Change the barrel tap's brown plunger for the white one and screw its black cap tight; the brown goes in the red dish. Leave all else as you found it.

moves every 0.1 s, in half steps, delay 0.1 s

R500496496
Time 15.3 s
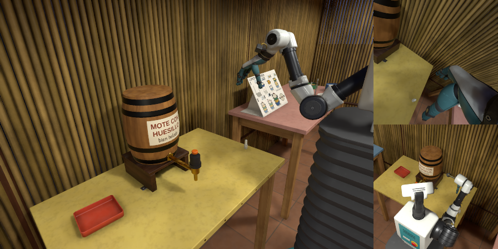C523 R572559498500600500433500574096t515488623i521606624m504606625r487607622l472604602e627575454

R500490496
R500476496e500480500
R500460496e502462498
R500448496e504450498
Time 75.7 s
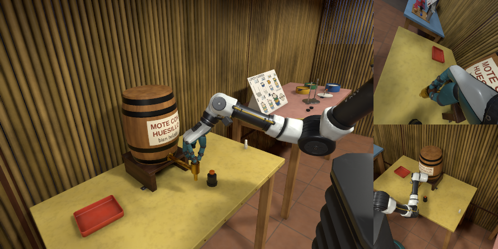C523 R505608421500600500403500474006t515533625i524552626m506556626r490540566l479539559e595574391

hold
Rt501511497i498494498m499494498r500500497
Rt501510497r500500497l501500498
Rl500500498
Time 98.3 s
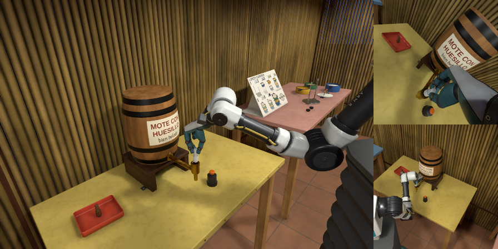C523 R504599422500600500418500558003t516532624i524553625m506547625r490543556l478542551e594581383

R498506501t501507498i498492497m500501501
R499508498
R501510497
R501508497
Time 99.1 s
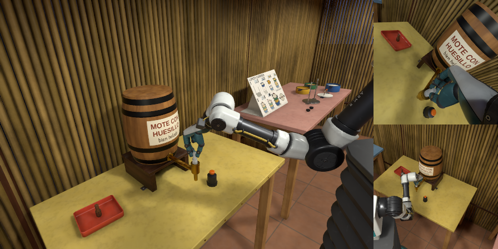C523 R504603422500600500418500558003t515532624i524553626m506547625r490543556l478542551e595581383

R501510497
R501508497
R503508497
R501508497
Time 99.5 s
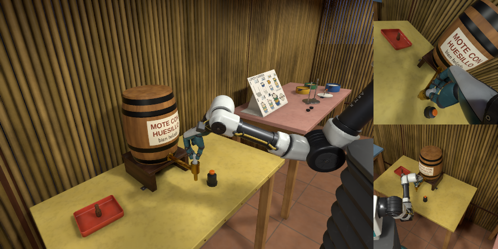C523 R504606422500600500418500558003t515532624i524553626m506547625r490543556l478542551e595582383

R501510497
R501510497
hold
R501496497
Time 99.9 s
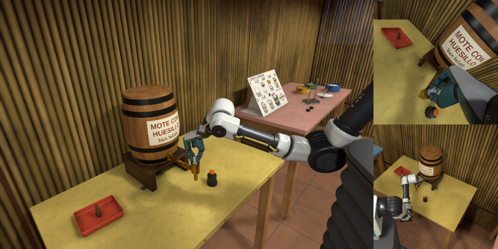C523 R504608422500600500418500558003t515532624i524553626m506547625r490543556l478542551e596582382

Rt502509498i498491497m500499500
Ri498491496
hold
hold
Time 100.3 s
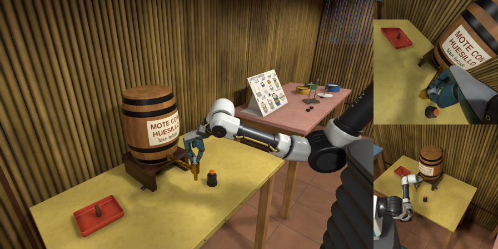C523 R504608422500600500418500558003t515532624i524552626m506547625r490543556l478542551e596582382

hold
hold
R501498497500498500500t501504499i499496499
Rt500499500i500501500m500501500
R501498497500498500500t500497500i500502500m500503500
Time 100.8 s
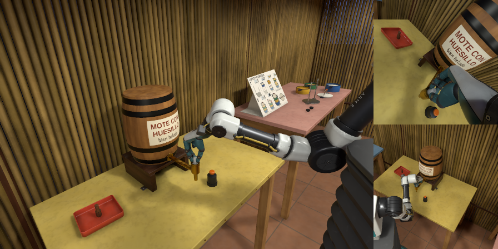C523 R504608422500600500418500557003t515531624i524552625m506547625r490543556l478542551e596582382

Rt500496500i500504500m500505500
R499496498500498500500t500489500i501513500m500520501r500499502l500499502
R500492500500496500500t500479500i500526500m500531500r500499503l501498503
R502472499500490500500t500471500i501532500m500537500r500500505l501498506
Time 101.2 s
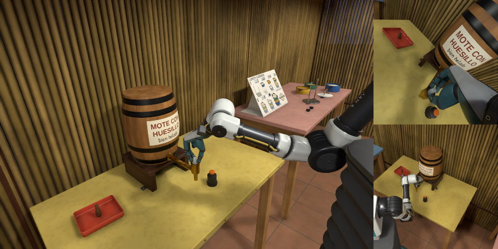C523 R504608422500600500417500556016t515526624i524558626m506555625r490542556l478542551e596582383

R504454500500482500500t500481500i499524500r500500505l500499503
R512454508500472500500t500493500r500499503
R522474517500464500500r500500502l500500502
R536508531500460500500r500500502
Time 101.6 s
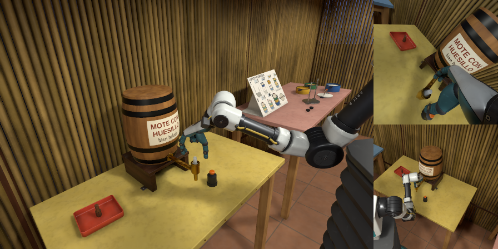C523 R504602423500600500411500546075t515501625i524590626m506591625r490542562l478540556e597581388

R546534540500460500500
R552548544498462501500r500500502l500500502
R552550544498462501500
R546552540500462500500r500499501
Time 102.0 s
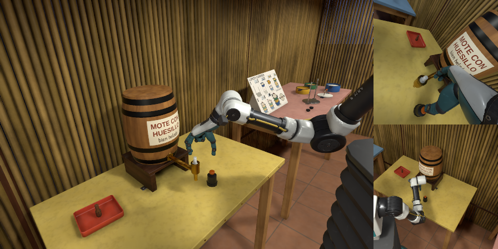C523 R513607431500600500402500520074t515502625i524591626m506591625r490542564l478540558e610578404

R539556534500462500500m501500500r500499501l501499501
R529562525501462502500
R520562518501464502500
R512556508500470500500
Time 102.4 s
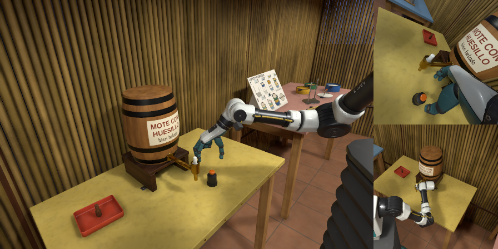C523 R521619438500600500400500493074t515502625i524591626m506591625r490541566l479539560e619572414

R505544502500478500500
R501528497500486500500
R499514498500492500500
R499504498500496500500
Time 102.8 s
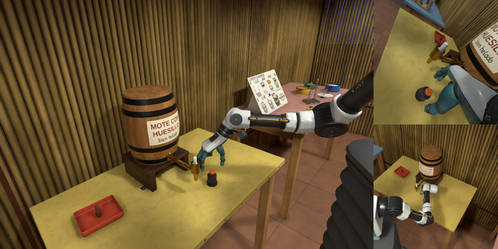C523 R522629439500600500403500476074t515502625i524591626m507591625r490541566l479539560e617572414

R502502499
R501498497
hold
hold
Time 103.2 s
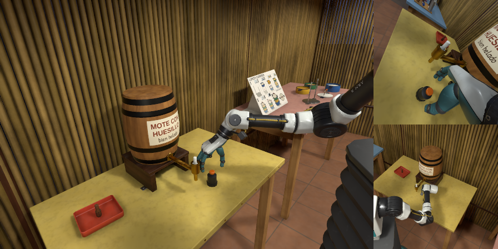C523 R522630440500600500403500474074t515502625i524591626m507591625r490541566l479539560e616572414

R501518497t500510499i500490499m500488500
R503540497
R503552497t500510500i500489500m500488500
R499550498t500512500i500488500m500488500
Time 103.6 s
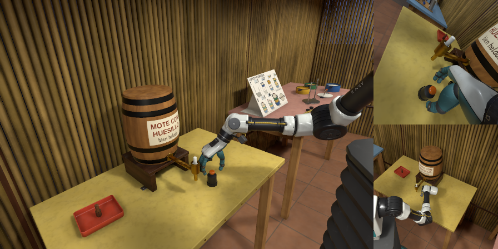C523 R523636439500600500403500474055t515511624i524582625m507581625r490541566l479539560e615573412

R499542498t500511500i500488500m500488500
R501530497t500510500i500495500m500495500
R501514497t500499500i500495500m500496500
Rt501510498i499495499m499494498r500500499l500501499
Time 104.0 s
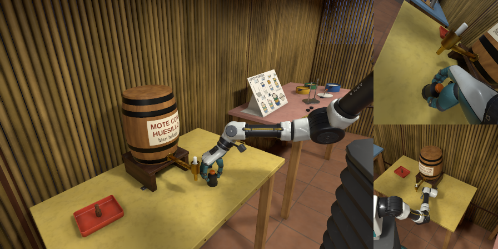C523 R522644439500600500403500474035t515521625i524571625m507571626r490541566l479539560e612575409

Rt502524493i498488497m499487495r500500497l500500497
Rt503536488i498485495m499483493l501500497
Rt503534488r500500497l501500497
Rt502528492i499487497m500485495r500500497l501501497
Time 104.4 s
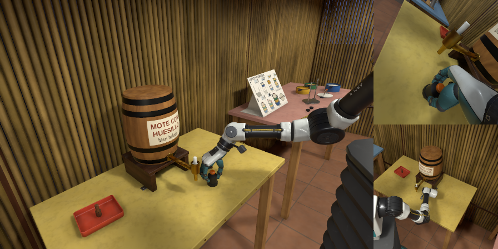C523 R522644439500600500403500474031t515522624i523568625m506569625r490540563l479539557e611575409

Rt501524493i499488497m500486496
Rt501523494i499489498m500487496r500500497l500500498
Rt501521494i498490497m499488496l500500498
Rt501519495i498492498m499489496r499501497l500500498
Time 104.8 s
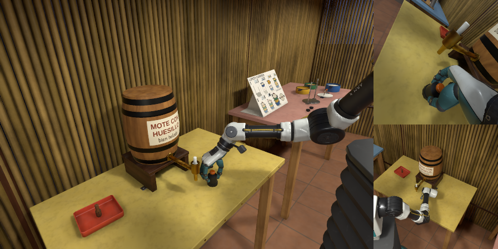C523 R522644439500600500403500475032t515522624i524568625m507569625r491540559l479540554e612575409

Rt501517496m500490497l500501498
Ri499493498
Rt500517496m500490497r500501499l500501499
Rt500519496i499492498r500501499l500501499
Rt501520495i499491498m499489496r500501499
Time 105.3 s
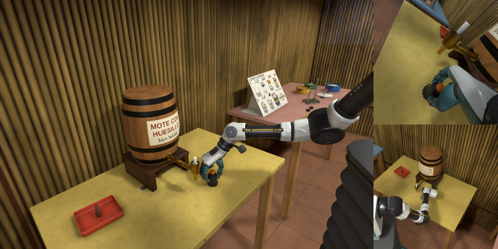C523 R522644439500600500403500475032t515521624i523568625m507569625r490541557l479541552e612575409

Rt501522495m499488496r500501499
hold
R501498502
hold
hold
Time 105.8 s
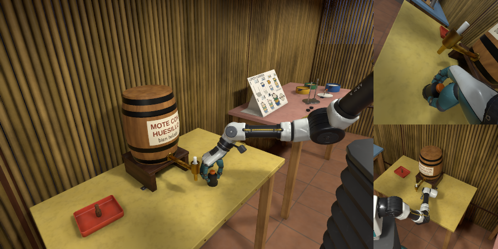C523 R523644440500600500403500474032t515522624i524568625m506569625r490543556l478541551e611575409

Rt501525493i499489497m500487495
Rt501527492i499488497m500485495
Rt501528491i498487496
R501482497500494500500t500520495i499492498m500489496r500501499
R501452497500484500500t501522495i499491498m500488496
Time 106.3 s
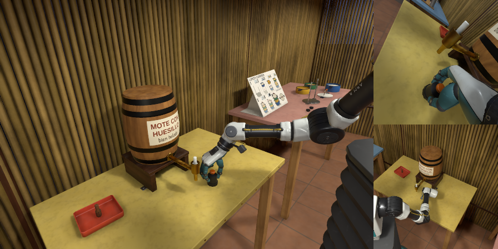C523 R523644440500600500403500475032t515522624i524568625m506569625r490543556l478541551e611575409

R499420498500474500500t501518495i499492498m500489496
R499396498500466500500t501519495
R499388496500464500500t502521495
R496384495500462500500t502524494i498490498m499487496r499500500
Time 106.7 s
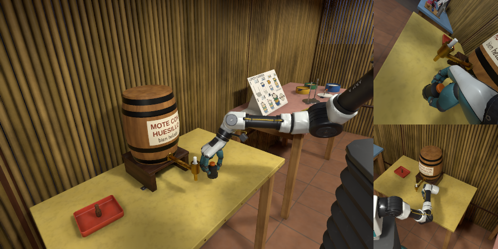C523 R523631440500600500408500460032t514521624i524568625m507569625r490543555l478541551e613571415

R495388493499462498500t502526493i498489497m499486495
R491390489498460501500
R487398484498460501500t502525493
R481406480500462500500t502524493
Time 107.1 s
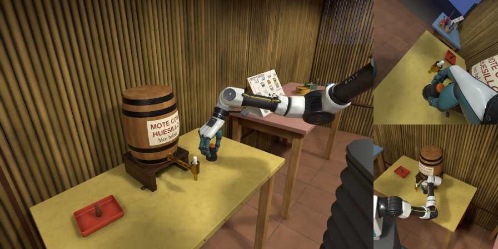C523 R522609439500600500423500437032t514522624i523568625m506569626r489543555l478541551e611563423

R471418471499462498500
R459434458499462498500
R447460444499462498500t501516496i499494498m500490496
R436484433500462500500t501516497m500490497
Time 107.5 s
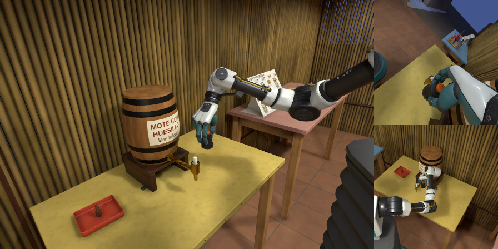C523 R516593433500600500442500418032t514522624i523568625m506569626r489543555l478541551e598560422

R443508439500466500500m500491497
R462528459500470500500t502522495i499491498m500489496
R484538481500478500500t502526493i499490498m500487495
R499532492500486500500t502523494
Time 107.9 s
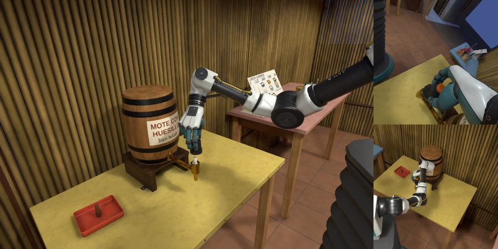C523 R505595422500600500463500407032t514521624i523568625m506569625r489543555l478541551e580560410

R503518497501492502500t502520495i499492498m499489496
R503508497t501518495i499493498m499490496
Rt501517496
R501498497i499494498m500490497
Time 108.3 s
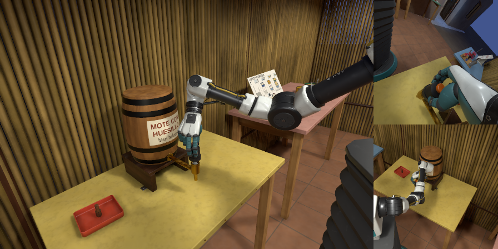C523 R505600422500600500470500404032t514521624i524568625m506569625r489543555l478541551e577560408

Rt501519495i499493498
Rt502521495i499492498m500489496
Rm500488496
Rt502521495i499491498
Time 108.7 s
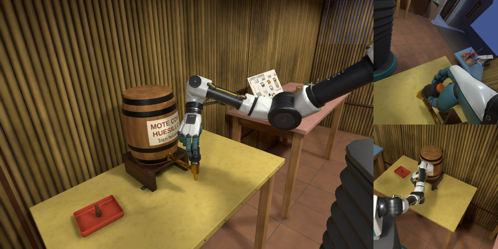C523 R504600422500600500470500405032t514521624i524568625m506569626r489543555l478541551e577559408

hold
R503496497
R505494496
hold
R503496497
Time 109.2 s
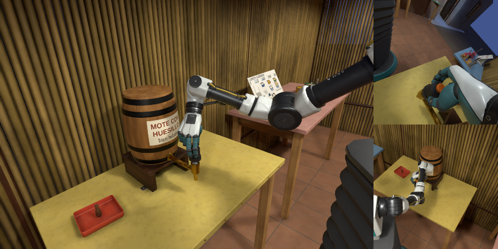C523 R505600422500600500470500405032t515521624i524568625m507569625r489543555l478541551e577560408

hold
hold
Rt501520495i499492498m499489496
R502498495
R502500495
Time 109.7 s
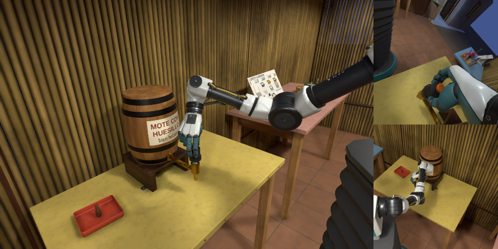C523 R505600421500600500470500405032t515521624i524568625m506569625r489543555l478541551e577560408

R502504495
R503506497
R503508497
R501508497
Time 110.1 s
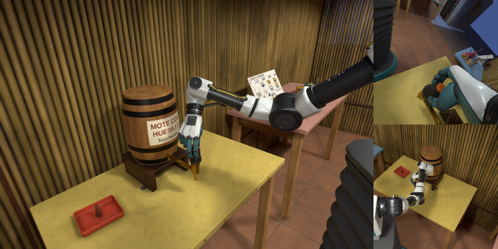C523 R505602421500600500470500405032t515521624i524568625m506569625r489543555l478541551e578560407

R501508497
R501508497
R501508497
R503508497
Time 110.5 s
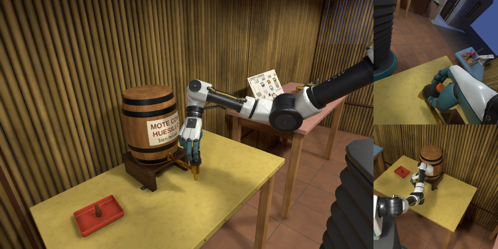C523 R505604421500600500470499405032t515521624i524568625m506569625r489543555l478541551e577561407

R502508499
R504508499
R501506497t502521495m500488496
R503496497t502524493i498490497m500487495
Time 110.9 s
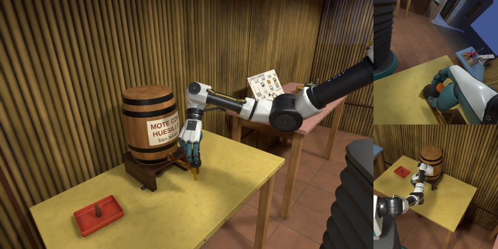C523 R505606421499600500470500405032t514521624i524568625m506569625r489543555l478541551e577561406

Rt502525493m500486495
hold
hold
hold
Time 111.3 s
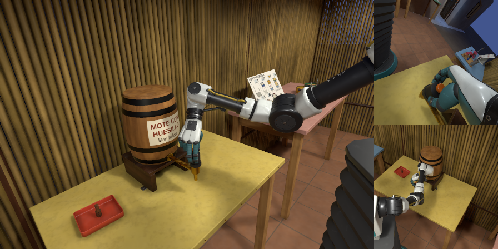C523 R505606421500600500470500405032t514521624i524567625m506569625r489543555l478541551e577561406

hold
R502496499502514499500t502519495i499493498m500489496
R501498502501536497500t501518496i499494499m500490497
R501498502502568499500t501517497
R503498501502596499500t501519495i499492498m500489496
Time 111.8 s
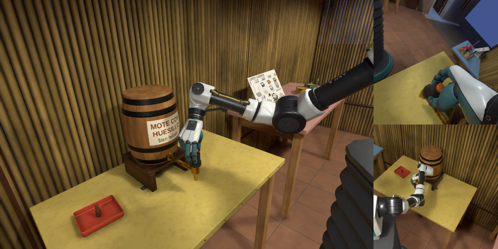C523 R505606421501600500455500411032t515522624i524568625m507569625r489543555l478541551e580563407

R503498501501612502500t501520495i499491498m499488496
R503498501501616502500t502521494m499487495
R503498501501614502500t502520495
R502498499502616499500t502519495
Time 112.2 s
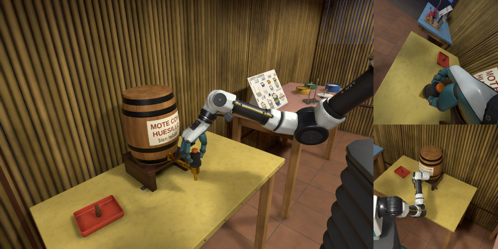C523 R504606421500600500406500466032t515523624i524569625m506570626r489543555l478541551e597573406

R502498499502614499500
R504498499502616499500
R504498500502616499500
R504498499504616499500
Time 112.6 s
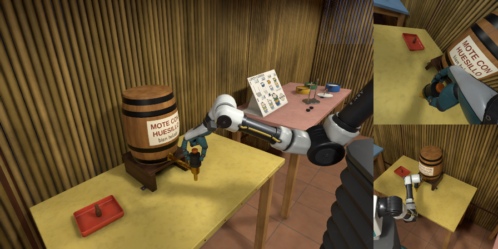C523 R504606421500600499410500543032t516522624i524569625m506570625r489543555l478541551e599581389

R504498499503616497500
R506498498503616497500t499520495i498490498
R506498498501616497500
R503498497502616499500
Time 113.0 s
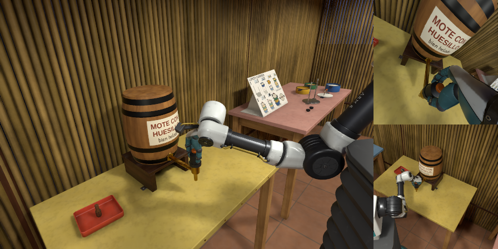C523 R504606422500600500469500595032t516522624i524569626m506569625r489543555l478541551e587580373

R503498497501616497500
R505498496501608497500
R505498496501570497500
hold
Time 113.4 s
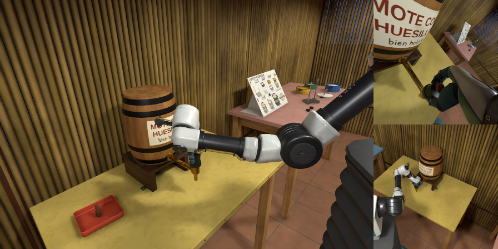C523 R504606422500600501543499590032t515522624i524568626m506569625r489543555l478541551e570570371

Rt499519495m500488496
hold
hold
R503496497500500500500
hold
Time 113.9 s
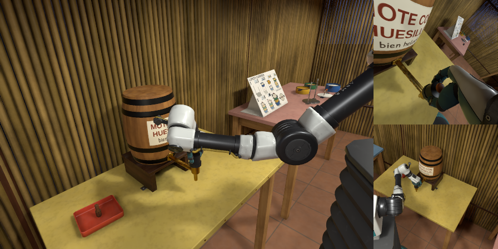C523 R504606422501600501548499588032t515522624i524568626m507569625r489543555l478541551e568567372

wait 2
Rt499512498i499495499m500493498
R503498497498490501500t500502500i500499500m500499500
R503500497498450501500t500498500i500502500m500502500
R503500497498408501500t500497500i500504500m500504500
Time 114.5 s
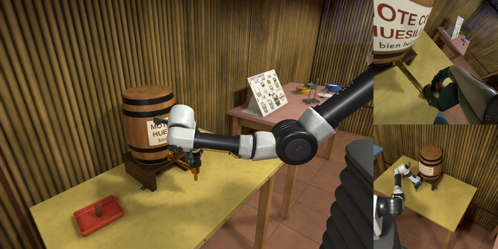C523 R504606422501600501547499588033t516521624i524569626m507570626r489543555l478541551e568567372

R503498497500384500500t499493500i500510500m500508500r500499501l500499501
R501494497500378500500i499509500m500507500r500499502l501498503
R501496497500378500500t499497500r500498506l501498505
R499496498499378503500i500501500r500499504l501499503
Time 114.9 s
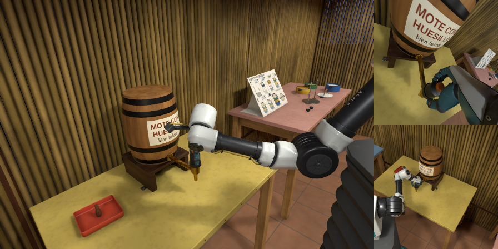C523 R505607421501600500479501598048t515515625i524578626m507577626r490542557l478540552e583578371

R500494500499378503500t500501500r500499507l500500502
R499492498499378503500t500501500l500500502
R499494496499382503500
R500494496499384503500i500499500r500500502l501500502
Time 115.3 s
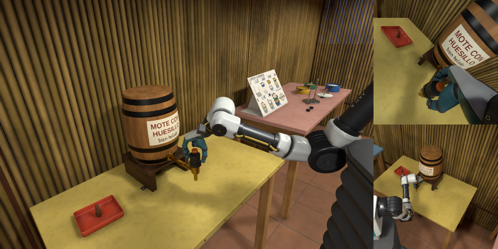C523 R505607422502600500413502550049t515515624i524579626m507578626r490540564l478539556e597582385

R500494496499384503500l501500502
R499492498499384503500
R499492498496386501500
R499492498496386501500l500500501
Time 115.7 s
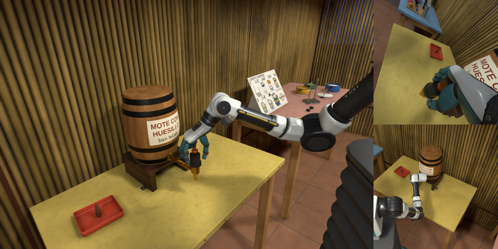C523 R505607422502600502404502471048t515515624i524578626m507578626r490541566l479539559e599575403

R499492496496386501500
R497492497498388501500
R498492494498412501500
R500492496498454501500
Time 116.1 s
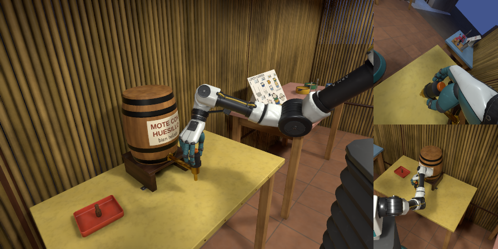C523 R505607422501600501452502412048t515515624i524578626m507578626r490540566l478539559e582564407

R503494497498486501500
hold
hold
Rt500506500i500494500m500494500
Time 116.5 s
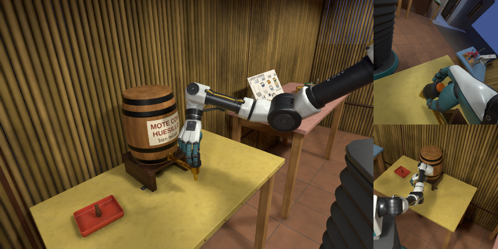C523 R505607422501600500471500404048t515515624i524578626m507578626r490540566l478539559e576560406

Rt500511500m500489500
R501496497501502502500t500505500i500493500m500494500
Rt500504500i500494500m500495500
Rt501512497i499493498m499494497r500500499l501500499
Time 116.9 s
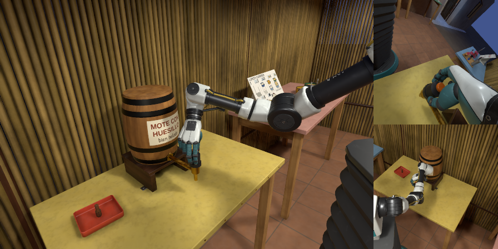C523 R505607422500600500471500404036t515521625i524572626m507572626r490540566l478539559e576560406

R503496497500504500500t502526492i498487496m499487495r500500497l501500497
R501496497500518500500t503534488i498484495m499484493
R501494497500536500500t503525493i499488497m500488496r500500497l501500497
R501496497502568499500t502522494i499490497m500489496r500500497l501500498
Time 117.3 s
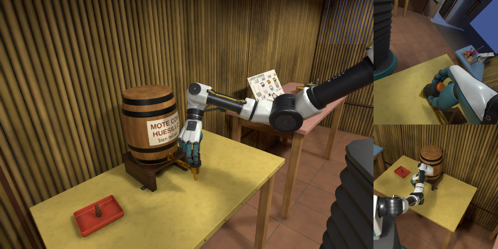C523 R505607422500600500466500406032t515523624i524570625m506570625r490540564l479539557e578561407

R502496499502596499500t502520494l501500498
R502496499501610502500t502519495i498491498m499490497r500500497l500500498
R502496499501614502500t502520495i498490498l500500498
R501496497501614502500t502522494i498488498m499488496r500501497l500500498
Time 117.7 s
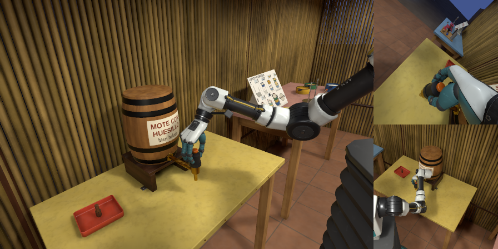C523 R505607422501600500419501441032t515523624i524570625m507571625r490540561l479539554e594571407

R501496497501614502500t502525492i498486496m499486495r500501497l500501498
R501496497500614500500
R502496499502614499500t502523493i498488496m500487495r500501498l500501499
R502496499502614499500t501520494i499490497m500489496l500501499
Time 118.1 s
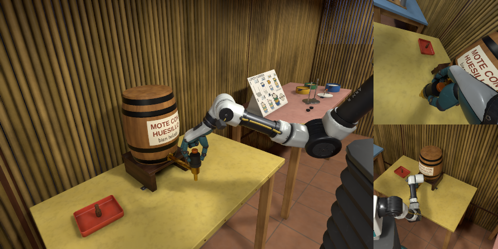C523 R505607421500600499401500517032t515524624i524570625m506571625r490541557l479540552e601580394

R503496501502614499500t501522493i499488497m500488496r500501499
R503496501502614499500t502526492i498486497m499486495r499501499l500501500
R503496501504614499500t501524493i498488497m500487496l500501500
R502496499503614497500t501519495i498490498m500490497r500501499
